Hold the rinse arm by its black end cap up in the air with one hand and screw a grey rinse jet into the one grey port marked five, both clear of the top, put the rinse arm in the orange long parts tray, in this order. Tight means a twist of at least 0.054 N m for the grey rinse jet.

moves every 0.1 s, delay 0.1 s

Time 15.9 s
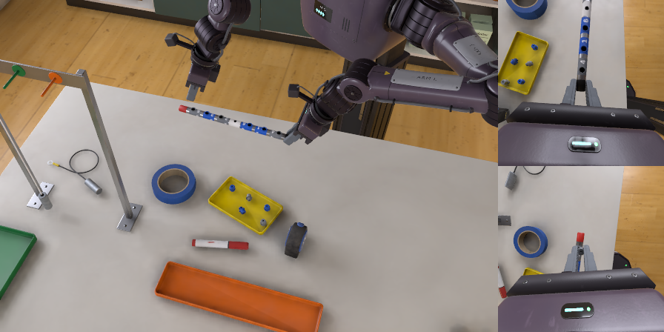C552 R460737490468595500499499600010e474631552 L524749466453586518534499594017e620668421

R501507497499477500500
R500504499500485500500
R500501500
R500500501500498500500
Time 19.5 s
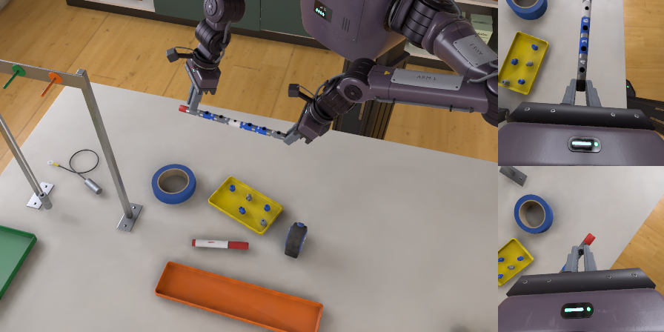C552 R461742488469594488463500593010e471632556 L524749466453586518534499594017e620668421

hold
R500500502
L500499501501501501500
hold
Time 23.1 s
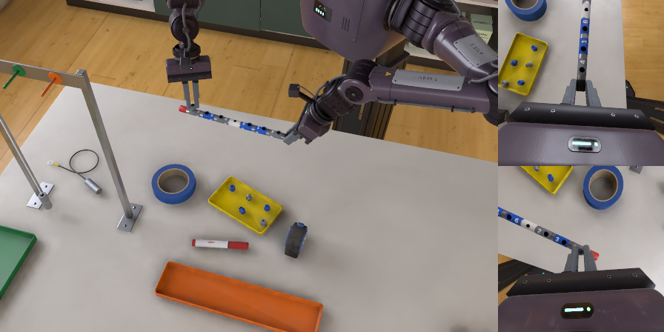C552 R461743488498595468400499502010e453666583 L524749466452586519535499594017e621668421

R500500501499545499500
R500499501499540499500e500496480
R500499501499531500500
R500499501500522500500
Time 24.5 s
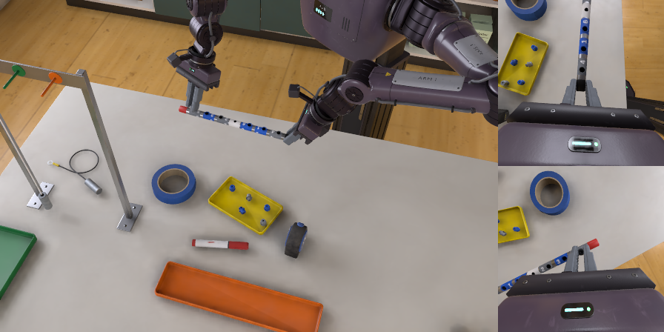C552 R461743488478594476426500567010e453665573 L524749466452586519535498594017e622668421

hold
hold
hold
R500499501500498500500
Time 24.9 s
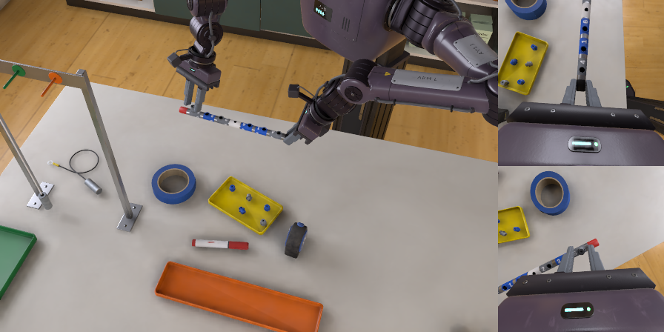C552 R461743488478594476426500567027e453665573 L524749466453586519535498594017e621668421

R501499501500489500500
R501499501499477500500
R501500501499465500500e500504522
R502500501500457500500
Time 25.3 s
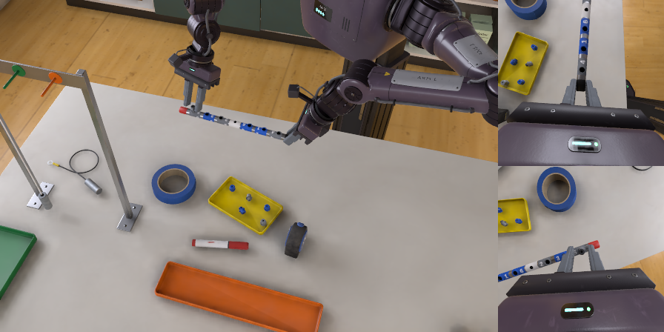C552 R461743488485594471411500546027e453666580 L524749466453586519535498594017e621668421

R502499501500451501500
R502499501500448501500e501498505
R502500501500447501500
R503499501500447501500
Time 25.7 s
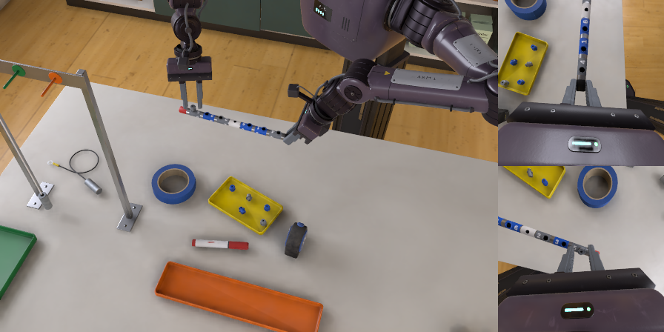C552 R461743488505595468401499484027e453666584 L524749466453586519535498594017e621668421

R503499502500447501500e501489475
R502499502500447501500
R502499502500448501500
R502499502500448501500e509481455
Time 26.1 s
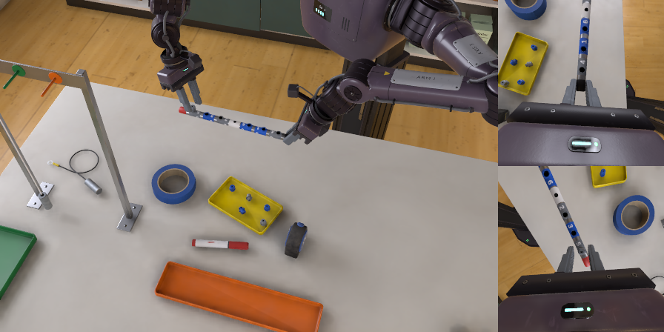C552 R462743489528595484452499412027e454660571 L524749466453586519535498594017e621668421

R501499502500447501500
R500499503500447501500
R501500503500447501500
R500500502500447501500
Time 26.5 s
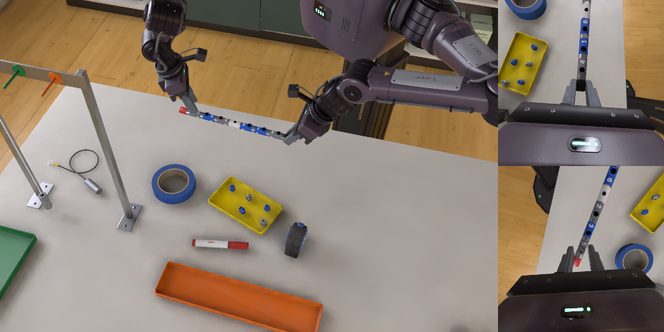C552 R462743489530595508530499405027e461651551 L524749466453586519535498594017e621668421

R500499502500447501500e529481457
R500499502500447501500
R499499503500448501500
R499500503500448501500
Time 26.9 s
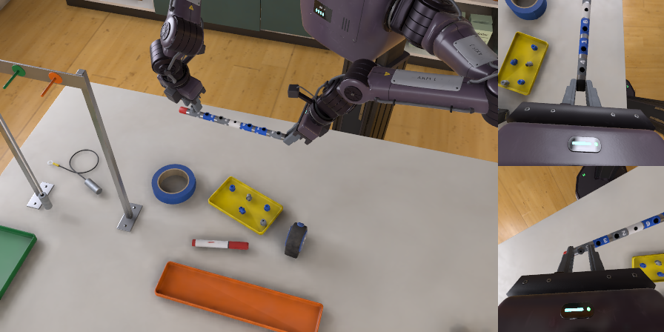C552 R462743489516595526585500448027e470645539 L524749466453586519535498594017e621668421

R498500502500447501500e517489488
R498500502500447501500e508493496
R499500502500448500500e501495504
R499499501500448500500e498494509
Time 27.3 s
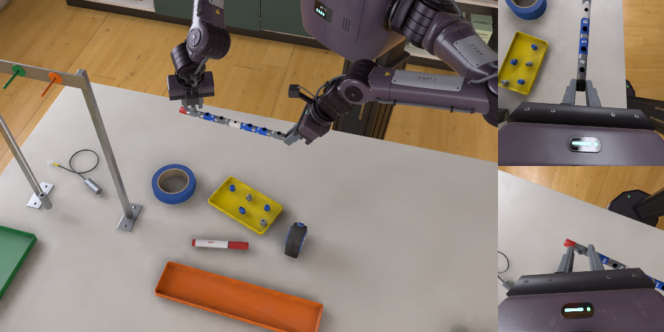C552 R461743489491595530597501525027e478639535 L524749466453586519535498594017e621668421

R499499500500448501500e494495514
R500499500500448501500e488498519
R500500501500447500500e484501524
R500500500500448500500e484500528
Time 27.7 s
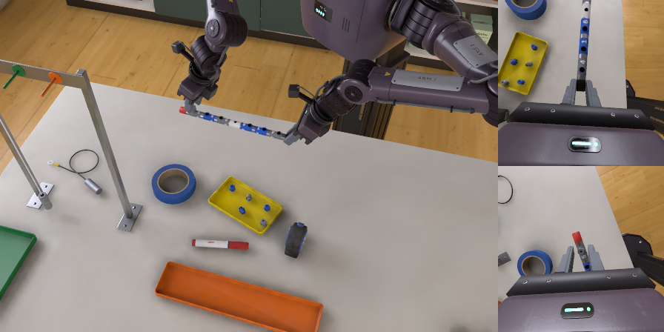C552 R461743489470595512540501592027e473636545 L524749466453586519535498594017e621668421

R500499500500450501500
R500499500500453501500
R501499501500462500500
R501500501500472500500e503491514
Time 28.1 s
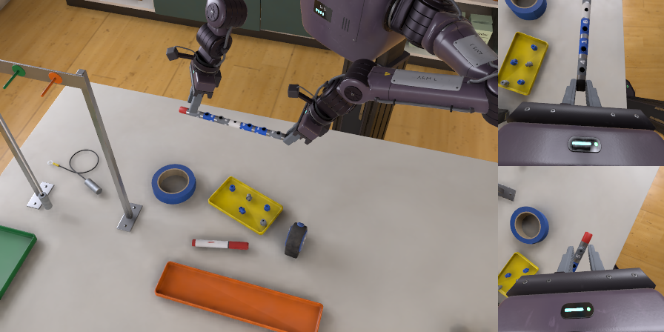C552 R461743489469594488468501595027e469634558 L524749466453586519535498594017e621668421

R501500500500484500500
R501499501
hold
hold
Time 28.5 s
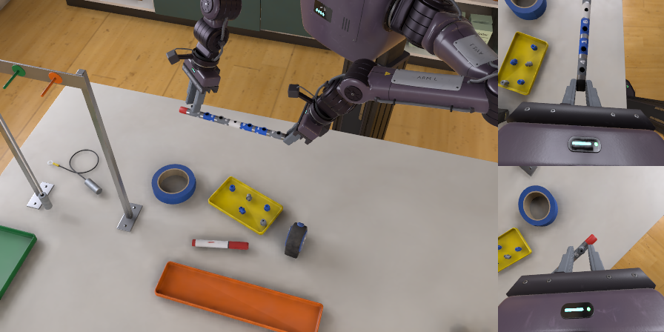C552 R461743488472594483450501586027e470632559 L524749466453586519535498594017e621668421

R500500502500502500500
R501501502500503499500
R501501501
R501500501500501500500
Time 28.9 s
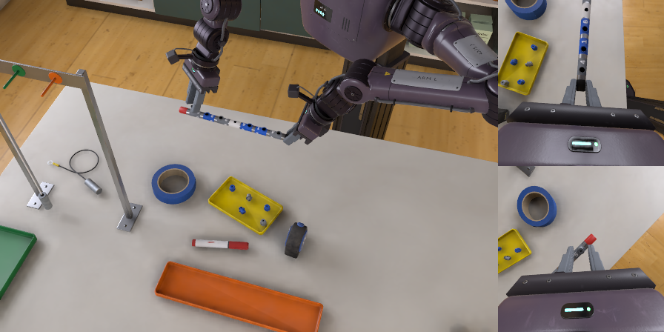C552 R461743489473595484452501588027e470632559 L524749466453586519535498594017e621668421

hold
hold
R500500501500500500494
hold
hold
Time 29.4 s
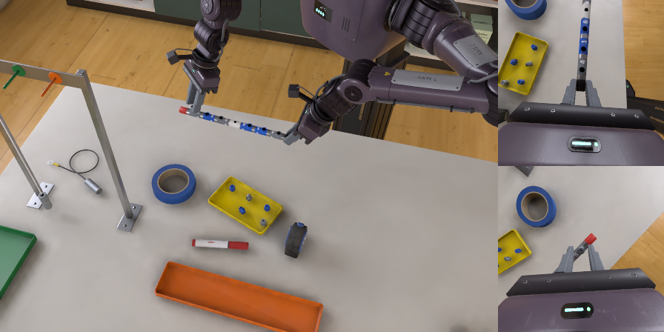C552 R461744489472595484452501588027e470632559 L524749466453586519535498594017e621668421

hold
R501499501500500500494
hold
R500499501500500500495
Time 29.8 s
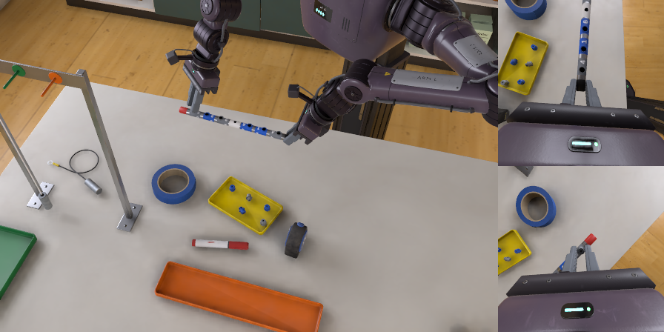C552 R461744489472595484452501588015e470632559 L524749466453586519535498594017e621668421

hold
R500499501500500500496
hold
R501499501500502500496
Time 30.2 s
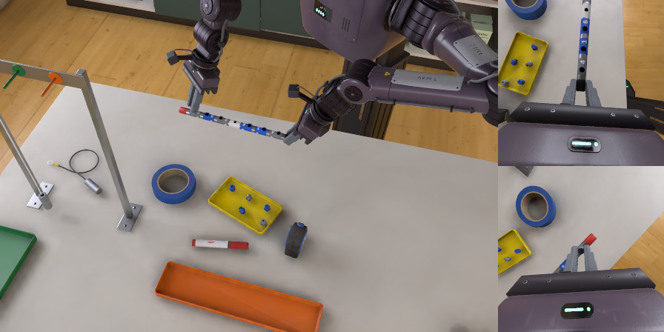C552 R461743488472595484452501588011e470632558 L524749466453586519535498594017e621668421

R501500502500512500500
R500500502500523500497e504502483
R500500502500535500497
R500499502500544500500e498517475
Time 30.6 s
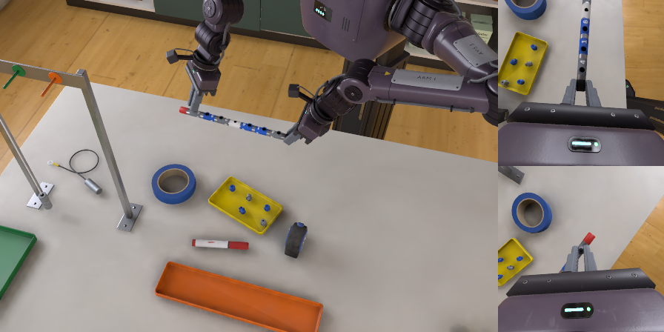C552 R461744489470595490469501595010e471632555 L524749466453586519535498594017e621668421

R500499502500549499500
R500500503500552499500
R500500503500553500500e505514474
R501500503500553500500
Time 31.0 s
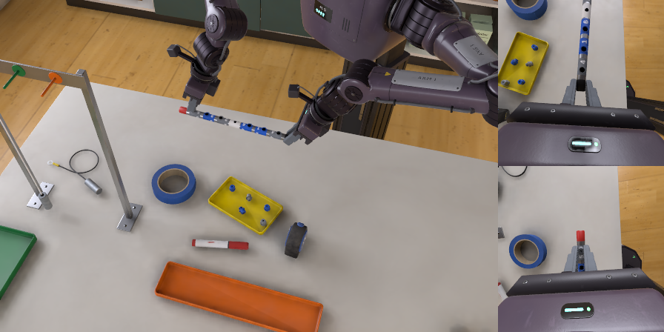C552 R461744489474595515549500587010e472641542 L524749466453586519535499594017e621668421

R502499503500553500500e506510480
R502500502501553500500e508506483
R501499501500552500500e504507488
R501500502500552500500e498509496
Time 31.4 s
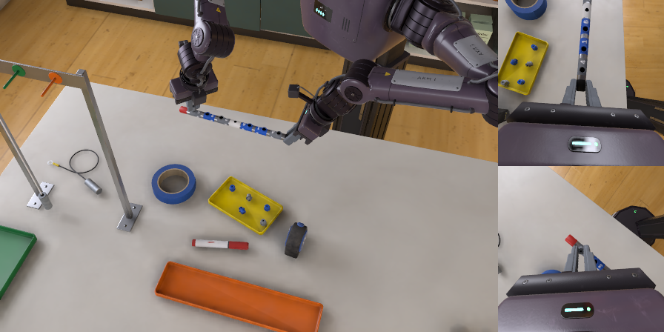C552 R462744489494595530597499523010e473644536 L524749466453586519535498594017e621668421

R501499502500553500500
R501500502501553500500e487511509
R501500501501552500500
R502500501501553500500e479514525
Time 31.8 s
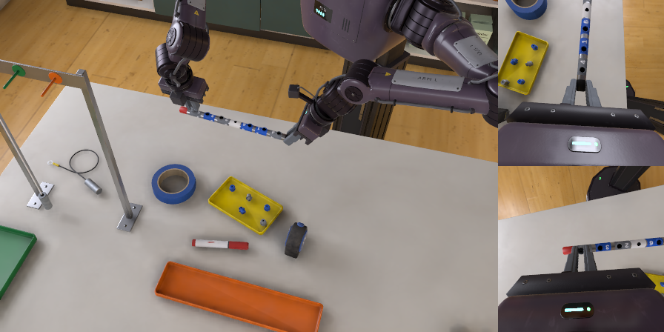C552 R462744489518595526584498446010e467649541 L524749466453586519535498594017e621668421

R502500501500553500500
R502499500500552500500
R501499500501553500500
R501500500501553499500
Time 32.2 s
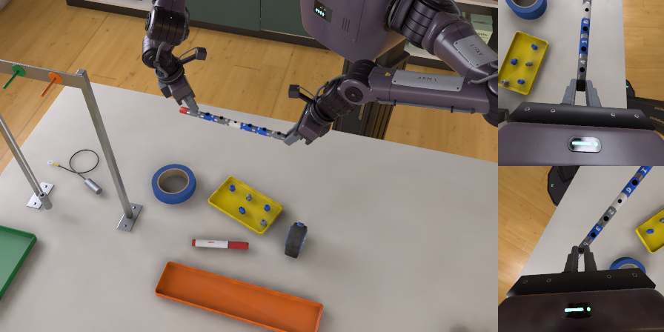C552 R462744489531595508528499404010e459655554 L524749466453586519535498594017e621668421

R501500500500553499500e488520544
R501499500500553500497
R501499499501553499500
R501499499500554499500e498514528
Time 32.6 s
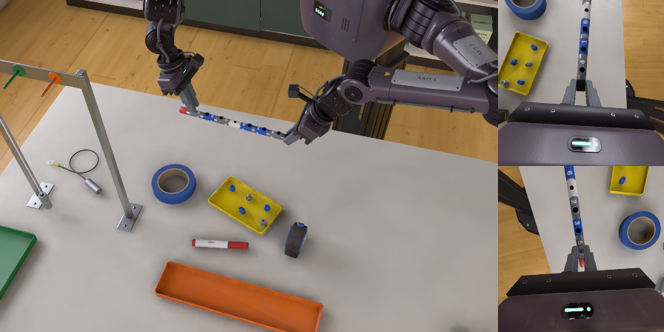C552 R462744489526595480441499419010e453665577 L524749466453586519535498594017e621668421

R500499499500554499500
R500499500500553499500
R501500500500553499500e500502501
R500500500500553499500
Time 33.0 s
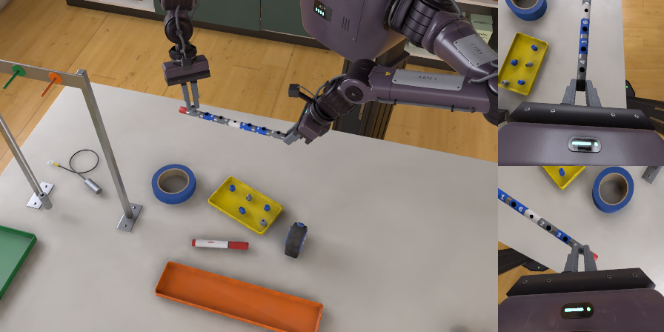C552 R461744488504595468401500487010e453668584 L524749466452586519535498594017e622668421

R500500500500550498500
R501500501500547498500
R501499501500539499500e501491474
R501499501500529500500e502485479
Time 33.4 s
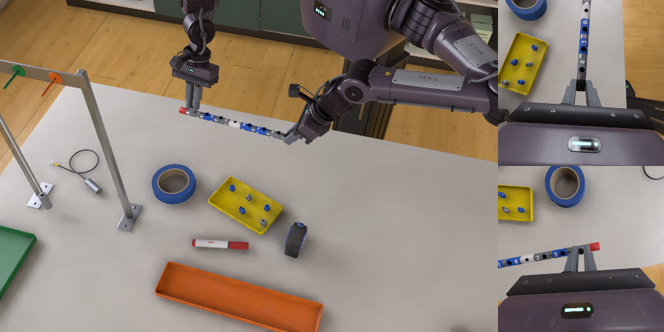C552 R461744488484595472414501551010e452669578 L524749466452586519535499594017e621668421

R501499501500516500500
hold
hold
R501499502500500499517
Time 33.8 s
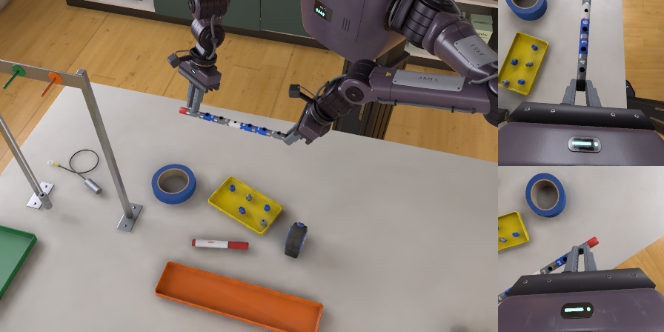C552 R461744488477595478432500573010e453665572 L524749466452586519535499594017e621668421

hold
hold
hold
hold
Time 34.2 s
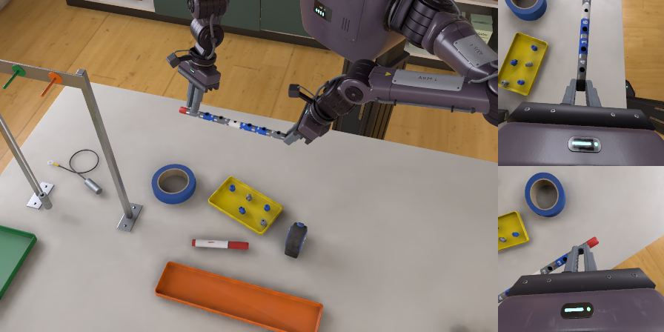C552 R461744488477595478432501573020e453665572 L524749466452586519535498594017e621668421

hold
R500500501500498500500
R500500501500489500500
R501500501499478500500e500500515
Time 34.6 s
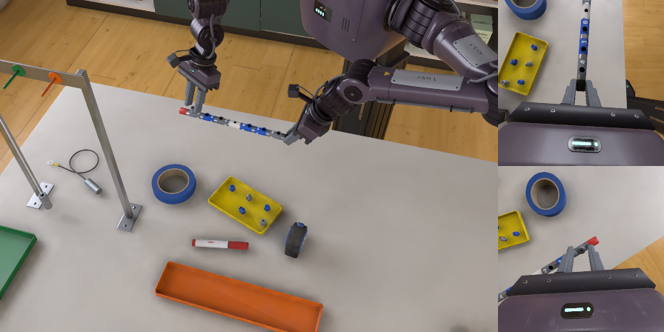C552 R461744488478595477429501570027e453665573 L524749466453586519535498594017e621668421

R501499501499466500500
R501499501500456501500
R501500501500451501500
R501500501499448500500e501500510
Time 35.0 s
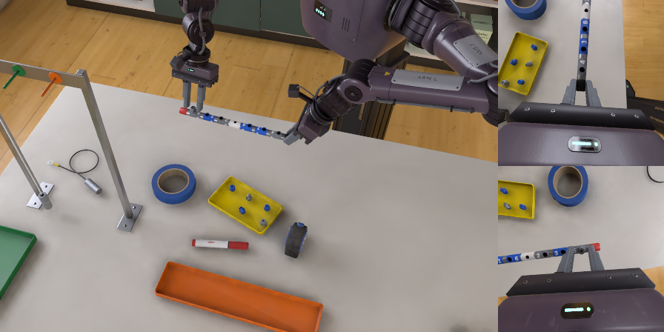C552 R461744488493595469402500522027e453666582 L524749466453586519535498594017e621668421

R502499501499447500500
R502499501499447501500
R503499501499447501500e501490478
R502499501500447501500
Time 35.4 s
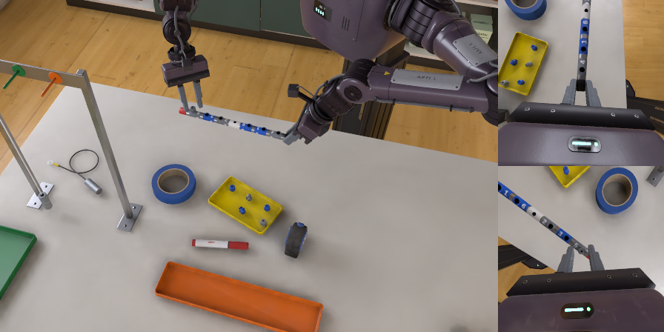C552 R462744489518594473416500445027e453663580 L524749466453586519535498594017e621668421

R502499501500447501500
R502500502500447500500
R501499502499447500500e512480453
R501499502499447501500
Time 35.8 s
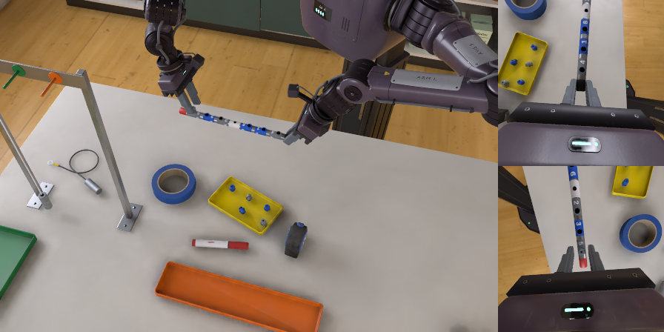C552 R462744489532594491472500404027e455659567 L524749466453586519535498594017e621668421

R501499502499448501500
R501500503499448501500
R500500502499447501500e529481456
R499499502500447501500
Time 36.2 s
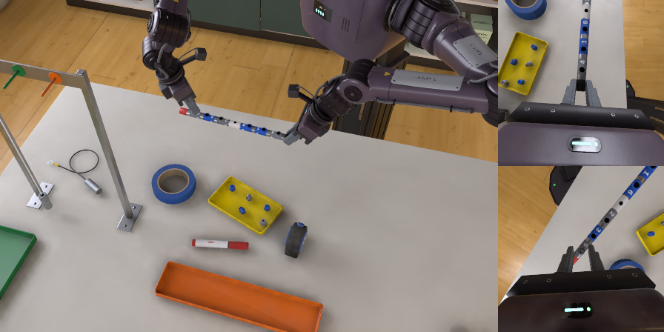C552 R462744489527595518558499419027e467647543 L524749466453586519535498594017e621668421

R499499502500447501500e526488470
R500500503499447500500
R499500503499448500500e514493488
R499500502500448501500e508495495
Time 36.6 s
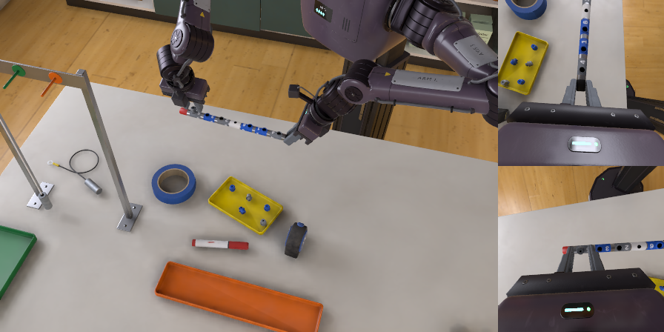C552 R462744489508595530597499477027e475642535 L524749465453586519535498594017e621668421

R499500502500447501500e505493500
R499499501499447500500e500492507
R500499501499448500500e494495513
R499500501500448500500e489498518
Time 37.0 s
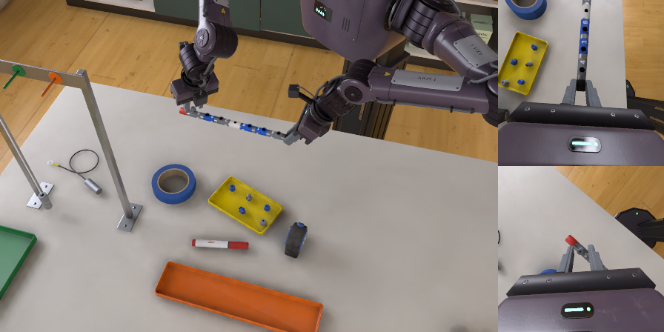C552 R461744489483595526584500554027e477639536 L524749466453586519535498594017e621668421

R499500501500448500500e487499522
R500499500499448500500e484500527
R500499499499449501500
R500500500500453501500
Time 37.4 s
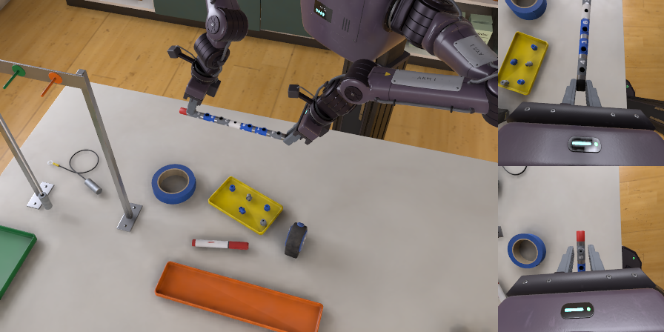C552 R461744489469595502510501600027e470637550 L524749466453586519535498594017e621668421

R501500501500462500500
R501499501500472500500
R500499501499485500500
R500500501500495500500
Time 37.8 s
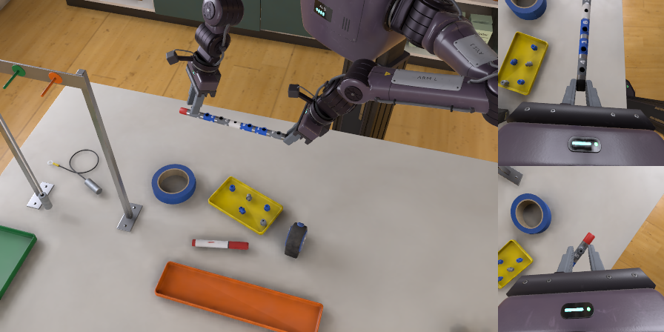C552 R461744489471595486459501591027e468635558 L524749466453586519535498594017e621668421

hold
R501499501
hold
R500500502499502499500
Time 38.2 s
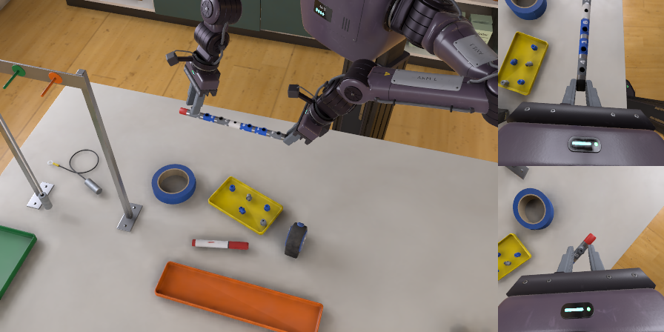C552 R461744488472595486457501590027e468635558 L524749466453586519535498594017e621668421

R500501502499504498500
hold
R500500501
hold
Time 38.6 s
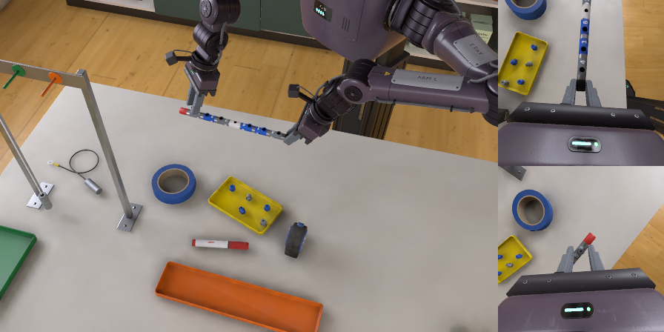C552 R461745489473595486461502592027e468635558 L524749466453586519535498594017e621668421

hold
R501499501499500500494
hold
R500499501500500500500
R500500501500500500494
